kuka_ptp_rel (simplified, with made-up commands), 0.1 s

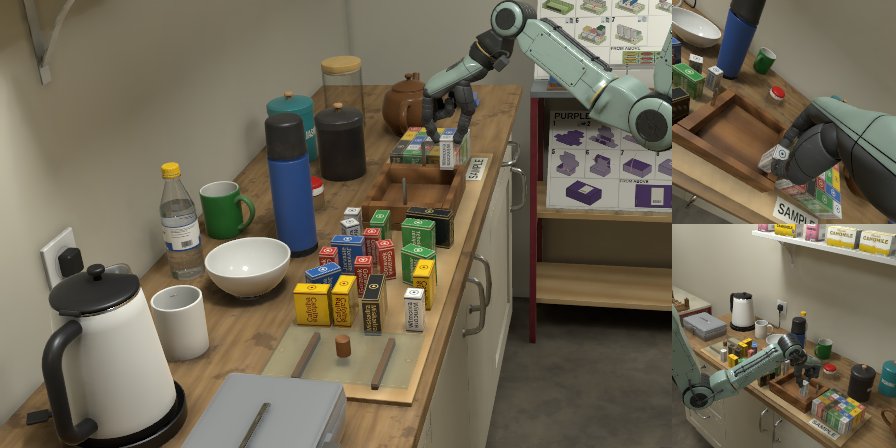R joints 42 10 110 19 -85 -26, 525 -290 141, 4 -1 -100, 98 -21 4, 11, tips 19 35 149, 21 76 150, 8 54 76, -14 51 67. Torso joints 786. Camera 599 1454 776, 9 -90 -42, -99 -5 -9

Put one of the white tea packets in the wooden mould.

PTP_REL {A1 -0.36, A2 -0.07, A3 -0.14, A4 -0.82, A5 0.19, A6 0.81}
GRIP(0.0)
